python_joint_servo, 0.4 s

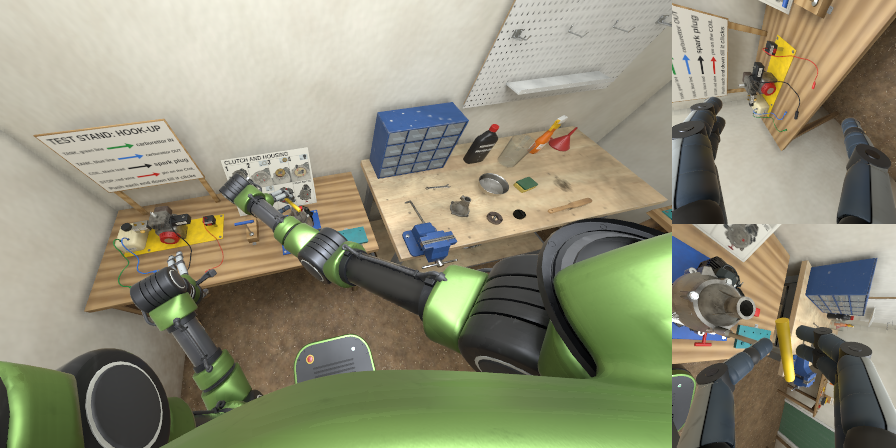R joints -39 46 47 -14 -95 97, 653 58 1141, 41 -70 -58, 30 -50 81, 25, tips 0 -21 145, 12 21 147, -12 20 146. L joints 26 -15 134 0 -109 0, 426 386 1147, 69 33 -65, -58 -28 -76, 126, tips 0 75 145, 12 -74 147, -12 -74 147. Torso joints 842. Base. Head -12 58. Camera 101 -12 1834, 52 -11 -85, -21 -98 0
right.servo_j([-0.674, 0.803, 0.814, -0.252, -1.656, 1.694])
right.gripper.move(0.025)
right.move_thumb(0.000, -0.021, 0.145)
right.move_index(0.012, 0.021, 0.147)
right.move_middle(-0.012, 0.020, 0.146)
left.servo_j([0.446, -0.266, 2.347, 0.001, -1.908, 0.001])
left.gripper.move(0.126)
left.move_thumb(0.000, 0.075, 0.145)
left.move_index(0.012, -0.074, 0.147)
left.move_middle(-0.012, -0.074, 0.147)
torso.move(0.842)
base.move(0.000, 0.000, 0.000)
head.move(-0.208, 1.014)

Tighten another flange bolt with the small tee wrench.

right.servo_j([-0.685, 0.809, 0.822, -0.252, -1.672, 1.701])
right.gripper.move(0.026)
right.move_index(0.012, 0.022, 0.147)
right.move_middle(-0.012, 0.021, 0.146)
